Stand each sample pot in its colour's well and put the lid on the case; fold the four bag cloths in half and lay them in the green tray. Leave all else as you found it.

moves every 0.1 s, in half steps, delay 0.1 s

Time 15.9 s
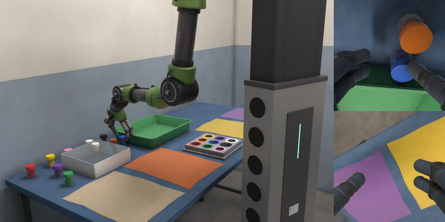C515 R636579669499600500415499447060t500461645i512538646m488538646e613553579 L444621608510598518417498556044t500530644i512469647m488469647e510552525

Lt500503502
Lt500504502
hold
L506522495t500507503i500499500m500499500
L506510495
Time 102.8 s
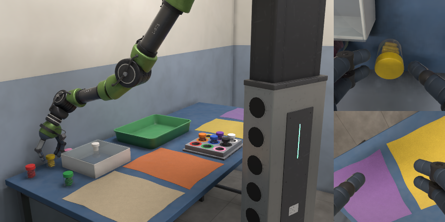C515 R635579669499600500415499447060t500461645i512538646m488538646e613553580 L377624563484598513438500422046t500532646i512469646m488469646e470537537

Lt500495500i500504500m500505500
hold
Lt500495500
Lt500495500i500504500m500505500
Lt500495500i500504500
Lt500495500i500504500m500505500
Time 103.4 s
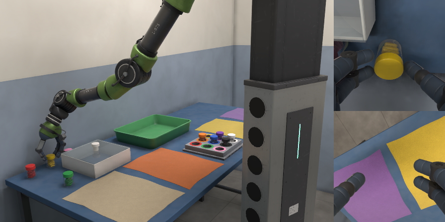C515 R635579669499600500415499447060t500461645i512538646m488538646e613553580 L377624563484598513438500422033t500525646i512474646m488475646e470537537

Lt500499500i500504500m500501500
Li500504501m500499500
Lt500501500i500504501
Lt500499500i500499500m500501500
Lt500494498i500502499m500504499
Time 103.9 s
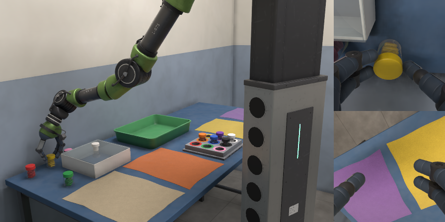C515 R635579669499600500415499447060t500461645i512538646m488538646e613553580 L377624563484598513438500422031t500525646i512478647m488475647e470537537

Lt500492498i500503499m500506499
Lt500494498i500504499m500505499
Lt500494498i500505498m500506498
Lt500493498i500506498m500507498
hold
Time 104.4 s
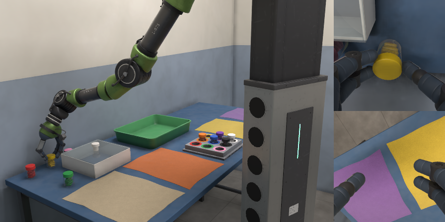C515 R635579669499600500415499447060t500461645i512538646m488538646e613553580 L377624563484598513438500422029t500523645i512478646m488476646e470537537

hold
hold
L500482500t500492498
L500462500
L502432499i500506498m500507498
L503412500
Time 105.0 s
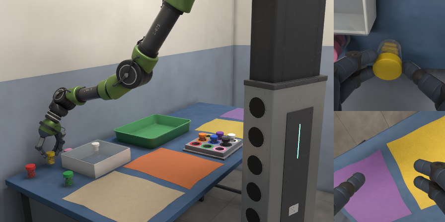C515 R635579669500600500415499447060t500461645i512538646m488538646e613553580 L377618563484598513438500422028t500523645i512478646m488476646e473539536

L506398501i500507498
L512398503500502500500t500490497m500508498
L536420510500508500500i500508498
L565448520500516500500
L589476529500524500500
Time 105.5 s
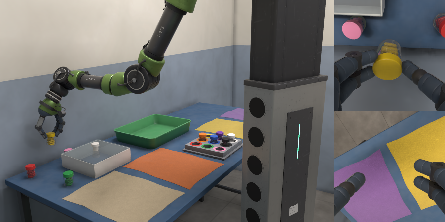C515 R635579669500600500415499447060t500461645i512538646m488538646e613553580 L382599565484598514435500424028t500522645i512478646m488476646e481544533

L604490535500528500500
L610498536500530500500
L613500536499530498500
L613500536499530498500
L614500538502530499500
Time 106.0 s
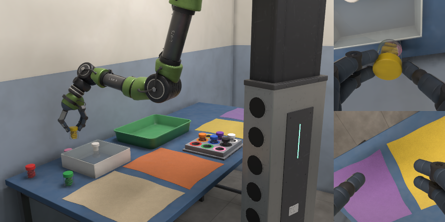C515 R635579669500600500415499447060t500461645i512538646m488538646e613553580 L406597573487598516420499440028t500522645i512478646m488476646e499551528

L614500538502530499500
L614500538502530499500
L611500537500530500500
L611500537500530500500
L611500537502530499500
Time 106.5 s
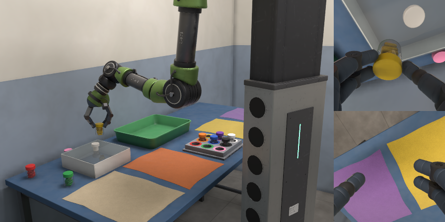C515 R635579669499600500415499447060t500461645i512538646m488538646e613553580 L431597581491598519408499460028t500522645i512478646m488476646e514553519

L611500537502530499500
L611500537502530499500
L611500537502530499500
L611500537500530497500
L612502539499530498500
